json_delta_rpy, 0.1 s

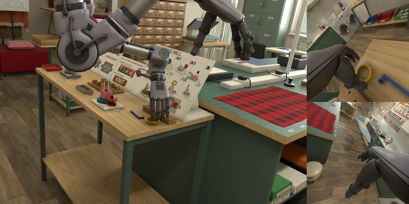R 429 -279 389, 1 0 -100, 100 -1 1, 96, tips 15 -12 123, 26 105 124, 5 106 125, -16 106 122, -40 102 103. L 361 155 43, 0 1 -100, 0 100 1, 74, tips 15 -2 124, 25 -91 125, 5 -91 125, -15 -92 122, -37 -91 108. Base. Camera 168 -951 496, 16 93 -33, 99 -13 9

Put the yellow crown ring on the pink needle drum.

{"left": {"position": {"x": -1.3, "y": 1.7, "z": -5.0}, "grip": 0.78}}
